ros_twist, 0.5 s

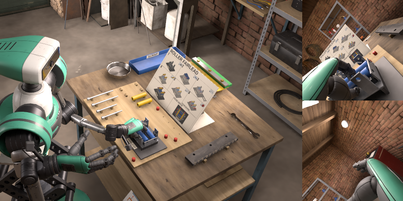R 317 -368 574, 64 76 12, 75 -65 11, 96, tips 15 -12 123, 21 106 124, 4 106 125, -13 107 122, -28 104 102. L 480 138 79, 29 40 -87, -74 -48 -47, 19, tips 15 -29 124, 24 -63 125, 6 -64 125, -10 -42 56, -22 -42 51. Base. Camera 380 -1127 1417, 8 75 -66, 100 -3 8

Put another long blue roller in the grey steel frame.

right_twist: {linear: {x: 0.000, y: 0.000, z: 0.000}, angular: {x: 0.00, y: 0.00, z: 0.00}}
right_gripper: {position: 0.096}
right_thumb: {thumb_x: 0.000, thumb_y: 0.000, thumb_z: 0.000}
right_index: {index_x: 0.000, index_y: 0.000, index_z: 0.000}
right_middle: {middle_x: 0.000, middle_y: 0.000, middle_z: 0.000}
right_ring: {ring_x: 0.000, ring_y: 0.000, ring_z: 0.000}
right_little: {little_x: 0.000, little_y: 0.000, little_z: 0.000}
left_twist: {linear: {x: -0.001, y: -0.001, z: -0.006}, angular: {x: 0.02, y: 0.01, z: 0.00}}
left_gripper: {position: 0.005}
left_thumb: {thumb_x: -0.001, thumb_y: 0.008, thumb_z: 0.003}
left_index: {index_x: 0.001, index_y: -0.004, index_z: 0.001}
left_middle: {middle_x: 0.000, middle_y: -0.003, middle_z: 0.002}
left_ring: {ring_x: 0.000, ring_y: 0.000, ring_z: 0.000}
left_little: {little_x: 0.000, little_y: 0.000, little_z: 0.000}
cmd_vel: {linear: {x: 0.000, y: 0.000}, angular: {z: 0.000}}
